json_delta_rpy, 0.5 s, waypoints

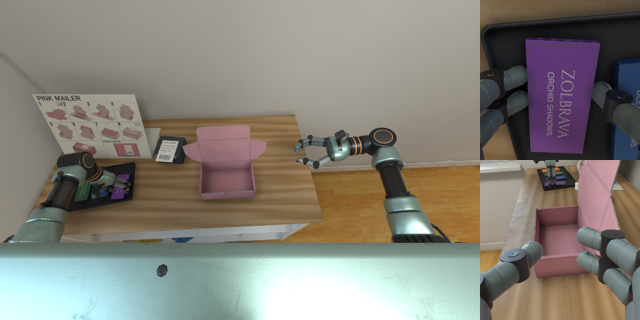R 450 -206 245, 0 96 -29, 100 0 0, 28, tips 0 -23 145, 12 22 146, -12 22 147. L 408 532 21, 0 0 -100, -7 100 0, 52, tips 0 35 146, 12 -34 147, -12 -34 147. Base. Head 0 60. Camera 119 -1 770, 50 0 -86, 0 -100 0

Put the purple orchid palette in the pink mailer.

{"right": {"position": {"x": 0.2, "y": 1.0, "z": 0.2}, "thumb": {"thumb_x": 0.0, "thumb_y": 0.3, "thumb_z": -0.2}, "index": {"index_x": 0.0, "index_y": 0.1, "index_z": -0.1}, "middle": {"middle_x": 0.0, "middle_y": -0.7, "middle_z": 0.1}}, "left": {"position": {"x": 3.0, "y": -23.6, "z": 65.5}, "rotation": {"roll": 0.2, "pitch": 0.0, "yaw": 1.6}, "grip": 0.28, "thumb": {"thumb_x": 0.0, "thumb_y": -10.0, "thumb_z": -2.0}, "index": {"index_x": 0.0, "index_y": 8.3, "index_z": -1.0}, "middle": {"middle_x": 0.0, "middle_y": 7.1, "middle_z": -1.0}}}
